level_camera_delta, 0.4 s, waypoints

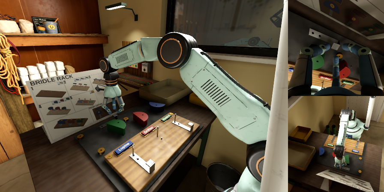R -164 370 640, 0 100 0, 74 0 67, 38, tips 0 -27 147, 23 14 146, -23 13 147. Base. Camera 446, 0 41 91, 100 0 0

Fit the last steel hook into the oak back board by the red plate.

R500530500500500500501t500500500i500500500m501500500 B500500500
